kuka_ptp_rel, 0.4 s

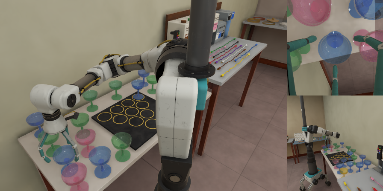R joints 68 30 -82 121 70 -97 -18, 466 -20 113, 0 0 -100, -27 96 0, 114, tips 0 -63 199, 55 32 199, -55 31 200. Torso joints 344. Base. Camera 20 450 771, 18 -82 -55, -98 -22 0

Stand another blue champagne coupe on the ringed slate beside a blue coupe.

PTP_REL {A1 -0.19, A2 -0.08, A3 -0.19, A4 -0.24, A5 -0.31, A6 0.20, A7 -0.11}
GRIP(91.8)
SET_thumb({thumb_x 0.0, thumb_y 13.3, thumb_z 0.0})
SET_index({index_x -10.7, index_y -6.4, index_z 0.0})
SET_middle({middle_x 10.2, middle_y -5.9, middle_z 0.0})
